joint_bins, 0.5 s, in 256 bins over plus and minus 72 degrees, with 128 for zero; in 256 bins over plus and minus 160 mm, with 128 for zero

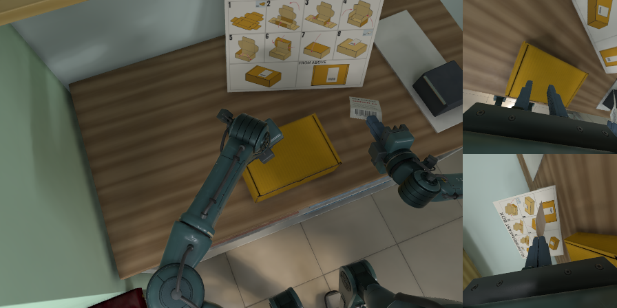R joints 51 37 -60 128 0 -95 -16, 521 -158 1009, 91 -14 -39, -37 13 -92, 0. L joints 102 32 -101 82 106 -71 -119, 555 115 985, 11 -26 -96, 23 -93 28, 30. Torso joints 371. Base. Camera 305 291 1793, 31 -12 -94, -35 -94 0

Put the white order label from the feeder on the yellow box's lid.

130 119 116 126 131 168 119 1 128 128 128 128 128 128 128 71 128 128 128 128
